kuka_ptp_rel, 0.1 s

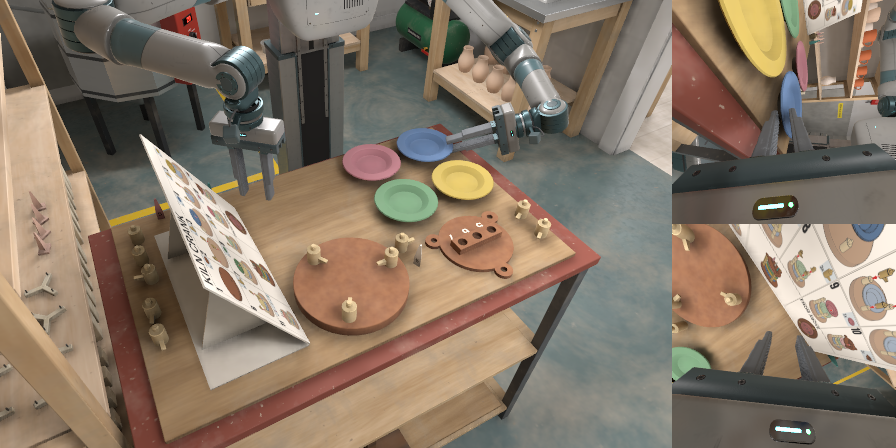R joints 97 64 -100 105 -88 86 83, 568 -414 983, -1 0 -100, -67 -75 0, 44. L joints 35 40 -43 83 120 -91 -2, 488 155 859, -44 -83 -34, -16 -30 94, 20. Torso joints 733. Base. Camera 1323 -612 1640, -64 32 -70, 45 89 -1

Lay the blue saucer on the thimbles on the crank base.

L: PTP_REL {A1 -0.09, A2 0.11, A3 0.04, A4 0.23, A5 0.03, A6 0.06, A7 0.09}
